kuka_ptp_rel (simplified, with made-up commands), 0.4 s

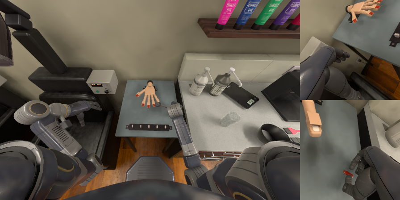R joints -37 4 22 98 -25 -72 40, 470 -160 2, 0 0 -100, 92 -40 0, 6, tips 18 32 107, 18 62 108, 6 43 74, -10 40 66, -21 39 60. L joints 54 16 -10 118 43 -115 -50, 359 329 152, 0 0 -100, -86 52 0, 96, tips 15 12 123, 21 -106 124, 4 -106 125, -12 -107 122, -28 -104 102. Torso joints 671. Base. Head 0 54. Camera 105 1 663, 58 0 -81, 0 -100 0

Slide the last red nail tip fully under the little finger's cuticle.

R: PTP_REL {A1 0.10, A2 -0.29, A3 -0.02, A4 -1.05, A5 -0.04, A6 1.21, A7 0.52}
R: GRIP(4.5)
R: SET_thumb({thumb_x 0.0, thumb_y 2.6, thumb_z 0.0})
R: SET_index({index_x 0.5, index_y -2.3, index_z -0.5})
